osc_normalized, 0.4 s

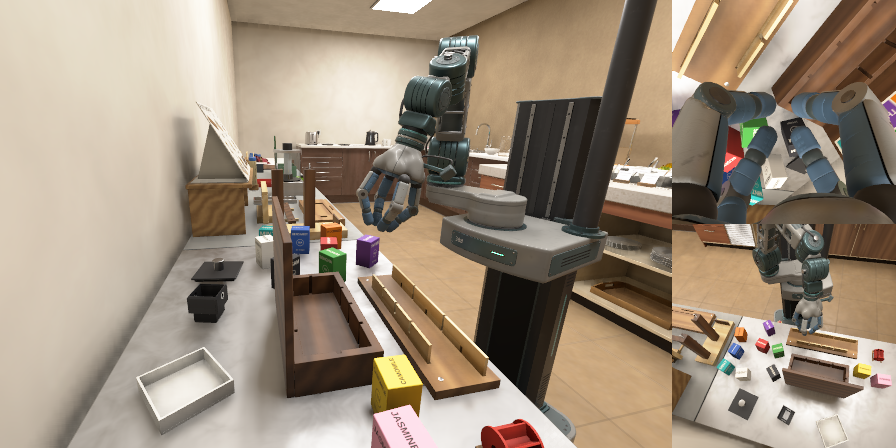R 454 -3 193, 31 -8 -95, 87 -39 32, 27, tips 0 -23 157, 23 0 157, 0 23 157, -23 0 157. Camera 870 507 376, -49 -82 -28, -86 51 2

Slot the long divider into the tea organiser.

[0.071, 0.300, -0.170, 0.193, -0.157, -0.390, 0.65, 0.000, 0.000, 0.000, 0.000, 0.000, 0.000, 0.000, 0.000, 0.000, 0.000, 0.000, 0.000]
